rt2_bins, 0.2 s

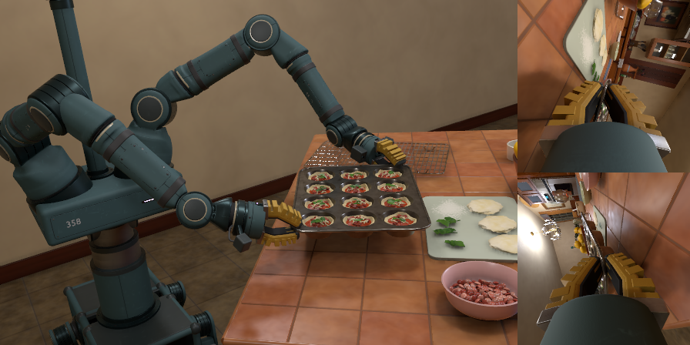R 700 206 94, 45 84 -29, -10 -28 -96, 5. L 596 583 93, 96 8 -27, 28 1 96, 4. Camera 1488 -296 562, -82 45 -35, 51 85 -10

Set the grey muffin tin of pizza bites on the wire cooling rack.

0 107 156 128 128 128 134 255 99 153 128 127 128 132 255
